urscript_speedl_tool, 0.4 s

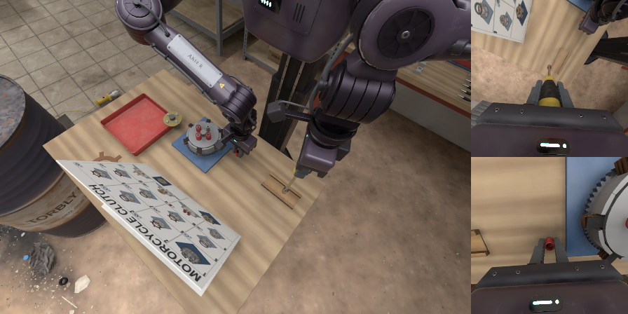R 38 680 387, 0 100 0, -76 0 65, 19. L 159 397 196, 1 100 0, 35 0 93, 29. Base. Camera 1539, 4 88 47, 100 -4 0

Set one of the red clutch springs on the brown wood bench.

speedl(in_tool([0.001, -0.001, 0.000, 0.00, 0.00, 0.00]), a=5) # right
rq_move(176) # right
speedl(in_tool([0.000, 0.000, 0.000, 0.00, 0.00, 0.00]), a=5) # left
rq_move(254) # left
set_base([0.000, 0.000, 0.000])
